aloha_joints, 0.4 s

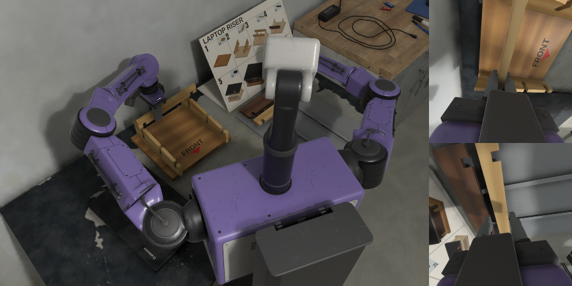R joints 78 48 99 76 -57 -105 126, 583 -284 65, -4 14 -99, -91 -42 -2, 40. L joints 113 26 54 72 -34 -88 -5, 602 179 125, -2 -2 -100, -91 -41 3, 16. Torso joints 650. Base. Camera -364 242 1113, 61 -17 -77, -31 -95 -4
[1.969, 0.449, 0.939, 1.254, -0.588, -1.541, -0.083, 0.17, 1.360, 0.839, 1.733, 1.334, -0.994, -1.829, 2.195, 0.43, 0.650, 0.000, 0.000, 0.000]

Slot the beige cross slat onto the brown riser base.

[1.956, 0.453, 0.921, 1.261, -0.640, -1.497, -0.104, 0.00, 1.362, 0.821, 1.717, 1.301, -1.001, -1.838, 2.202, 0.43, 0.650, 0.000, 0.000, 0.000]
